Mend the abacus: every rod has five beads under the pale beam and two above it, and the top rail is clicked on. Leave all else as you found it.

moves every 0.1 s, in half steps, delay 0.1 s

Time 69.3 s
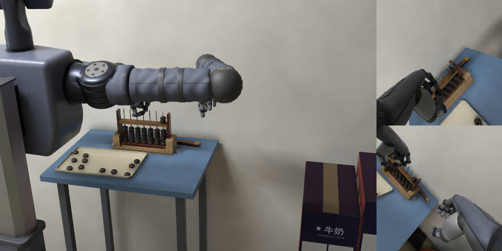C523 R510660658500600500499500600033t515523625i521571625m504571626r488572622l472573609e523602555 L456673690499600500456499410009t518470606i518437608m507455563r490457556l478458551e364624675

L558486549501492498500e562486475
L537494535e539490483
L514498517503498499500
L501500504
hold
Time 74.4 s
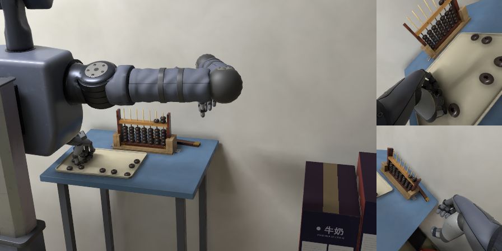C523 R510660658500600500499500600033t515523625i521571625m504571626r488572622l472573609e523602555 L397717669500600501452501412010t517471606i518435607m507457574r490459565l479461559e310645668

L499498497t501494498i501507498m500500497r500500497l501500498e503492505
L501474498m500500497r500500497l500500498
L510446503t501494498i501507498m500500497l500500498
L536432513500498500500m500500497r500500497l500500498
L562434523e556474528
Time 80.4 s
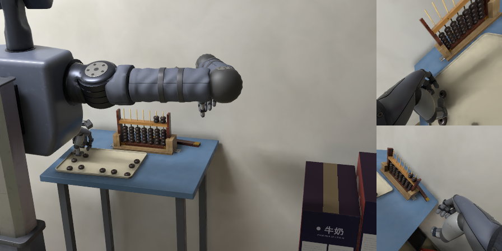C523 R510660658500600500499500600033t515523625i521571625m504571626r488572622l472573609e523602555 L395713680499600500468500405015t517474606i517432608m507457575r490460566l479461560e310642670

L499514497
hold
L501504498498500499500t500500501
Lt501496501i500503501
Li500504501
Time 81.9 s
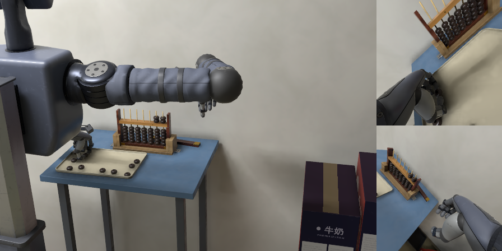C523 R510660658500600500499500600033t515523625i521571625m504571626r488572622l472573609e523602555 L395715680500600500468500405009t517470605i518437606m507457571r490460562l479460556e311643670

L565422514500502500500i501507498m500500497r500500497l500500498e552474527
L578424518m500500497l500500498e569472528
L582428519499504502500
L583430517m500500497r500499498l500499498
L581430517500504500500
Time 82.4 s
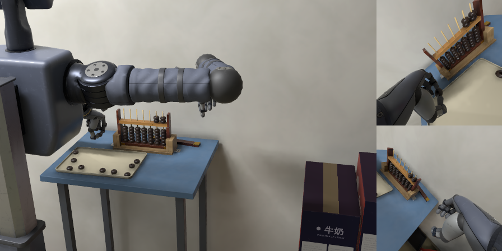C523 R510660658500600500499500600033t515523625i521571625m504571626r488572622l472573609e523602555 L412695684500600500466500406008t518470606i518436607m507457566r490460559l479460553e324635677

L580428518501504498500
L581430521501504498500m500499498r499499499l500499499e575462508
L587440523e580460504
L592450528500504500500
L594464535t500494498m500499500r500498499
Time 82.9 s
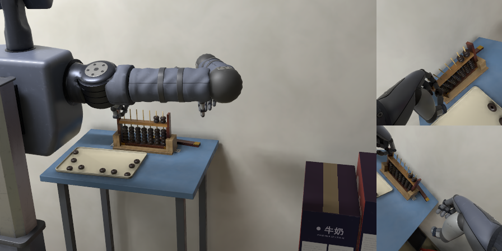C523 R510660658500600500499500600033t515523625i521571625m504571626r488572622l472573609e523602555 L434676690500600500463500407009t518470606i518436608m507456563r490459557l478459551e345626679

L593478539501504498500
L579492535
L558500528503502499500
L530502518
L508500507
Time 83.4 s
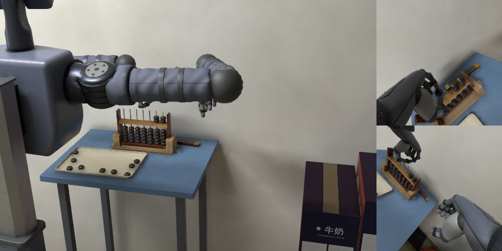C523 R510660658500600500499500600033t515523625i521571625m504571626r488572622l472573609e523602555 L458671699500600500460499408009t518470606i518436608m507455563r490457556l478458551e366622674

hold
hold
hold
hold
L497516501
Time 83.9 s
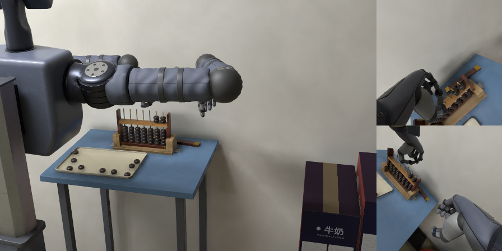C523 R510660658500600500499500600033t515523625i521571625m504571626r488572622l472573609e523602555 L458671699500600500460500408009t518470606i518436608m507455563r490457556l478458551e366622674

L495530503
L497532503
L497528501t500495498i501506497e501506498
L501526498t500498499i500502499
L500522500t500501500i500499500
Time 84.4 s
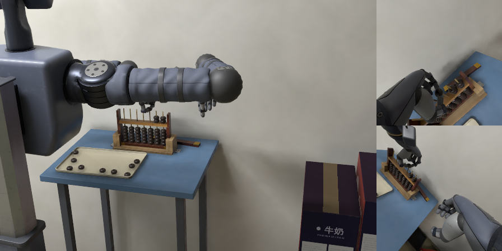C523 R510660658500600500499500600033t515523625i521571625m504571626r488572622l472573609e523602555 L457677700500600500460500408009t518470606i518436608m507455563r490457556l478458551e366625673

L498516499t500503500i500498500
L499500502t500504500i500497500
L499468502
L493442496
L463454476m500501503r500502502l500501502
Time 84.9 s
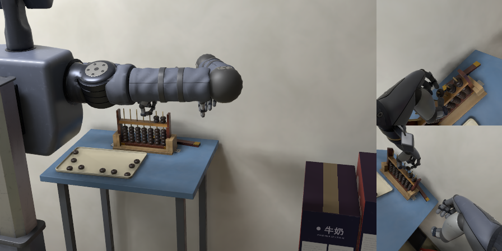C523 R510660658500600500499500600033t515523625i521571625m504571626r488572622l472573609e523602555 L457678700500600500460500408015t518473606i518433608m507455563r490457556l478458551e366625673

L431482458m500501506r500501504l500501503
L412510452t499500500r500503505l501502506e420508523
L407528457497500501500m500500506r500501506l500500504
L407544461m500500506l500501502
L411554464r500500504l500500502
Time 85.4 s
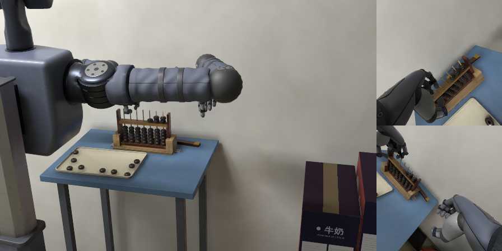C523 R510660658500600500499500600033t515523625i521571625m504571626r488572622l472573609e523602555 L440675690501600500460501408015t517474606i518432608m507456569r490460561l479460556e350625679

L412556467
L411554468r500500502e420524494
L411554468l500500502e421522490
L411554468r500500501e421522486
L413554469e420520482
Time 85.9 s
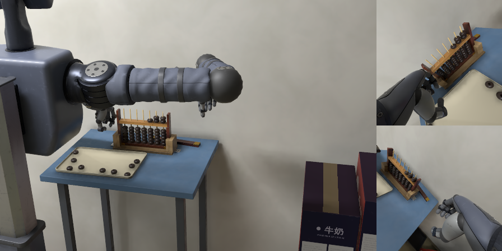C523 R510660658500600500499500600033t515523625i521571625m504571626r488572622l472573609e523602555 L416689681500600500460500408015t517474606i518432608m507456574r490460565l478460558e328633678

L413554469l501500501e422518476
L413554469e421516471
L415552470500502500500e424514468
L430544476e435510472
L447532482e455504478
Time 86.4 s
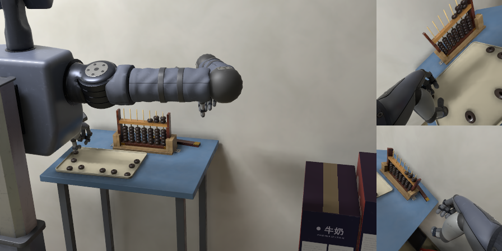C523 R510660658500600500499500600033t515523625i521571625m504571626r488572622l472573609e523602555 L393703673500600500460500408015t517474606i518432608m507456574r490460566l479461559e306638671

L472518489
hold
hold
hold
L500524500
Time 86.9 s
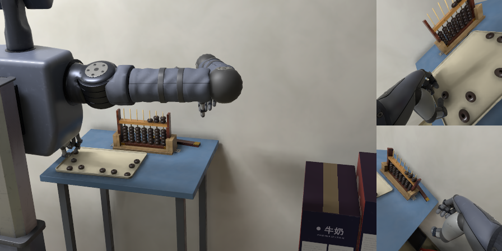C523 R510660658500600500499500600033t515523625i521571625m504571626r488572622l472573609e523602555 L386708670500600500460500409015t517474606i518432608m507456574r490460566l479461559e299638668

L499548497
L499548497
L500532500
L500516500
hold
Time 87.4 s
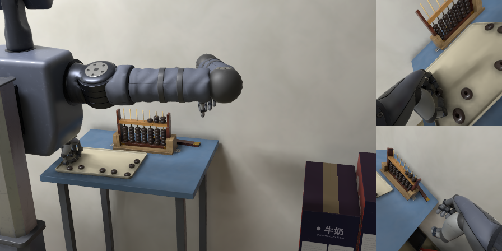C523 R510660658500600500499500600033t515523625i521571625m504571626r488572622l472573609e523602555 L386717670500600500460500409015t517474606i518433607m507456574r490460566l479461559e300643666

L501504498i499499501
Lt501496500i500503501
Li500504501
hold
L499504497499500502500i500502501
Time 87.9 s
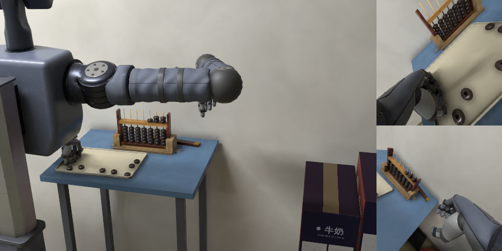C523 R510660658500600500499500600033t515523625i521571625m504571626r488572622l472573609e523602555 L386717671500600500460500408011t517471606i518435607m507456574r490460566l479461559e300643666

Lt500499500i500502500
Lt500496498i501504498m500500497r500500497l500500498
L499500496t500494497i501507497
L503474499m500500497r500500497l501500497
L511442504t500494498i501507498m500500497r500500497e507474517
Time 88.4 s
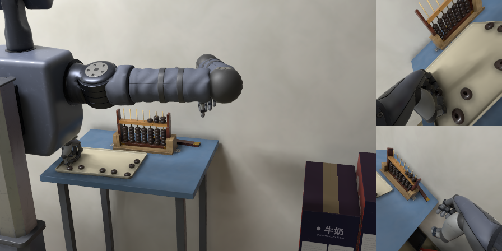C523 R510660658500600500499500600033t515523625i521571625m504571626r488572622l472573609e523602555 L386716670500600500460500408009t518470605i518436606m507456571r490460564l479460558e301643666

L540430514m500500497r500500497l501500498e531472528
L568436523t501493498i501507498m500500497r500500497l500500498e558480535
L583442530m500500497r500500497l500500498e575482536
L586444533
L586444533m500500497r500499497l500499498
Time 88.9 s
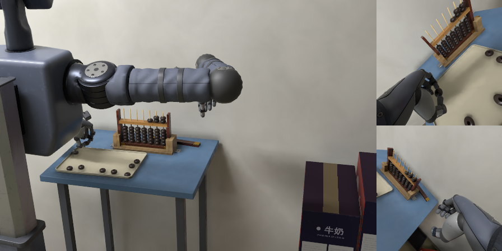C523 R510660658500600500499500600033t515523625i521571625m504571626r488572622l472573609e523602555 L401700675500600500460500409009t518469606i518436607m507456567r490460560l479460554e311637673

L585444530
L585446528m500500497l500499498e580476518
L587446531e579474514
L587446531m500499498r499499499l500499498e579472510
L585446530e578470505
